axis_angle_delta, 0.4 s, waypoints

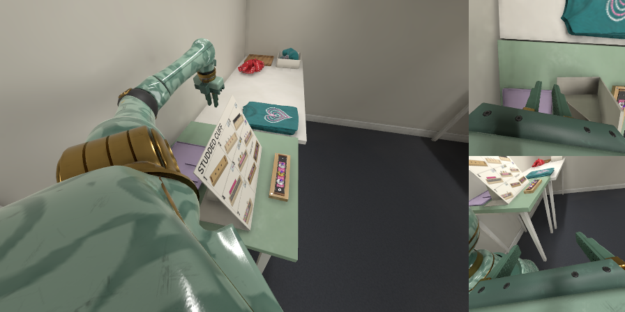R 276 -215 70, 42 81 -42, 89 -45 3, 110. L 373 717 213, 16 16 -97, 57 -82 -4, 22. Base. Head 60 45. Camera 109 71 569, 35 62 -70, 87 -50 0

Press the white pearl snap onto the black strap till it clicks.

right position: 0.0 0.0 0.0
left position: -13.3 -4.2 -7.9; rotation: -0.64 0.46 0.62 7.2
base: 0.0 0.0 0.0
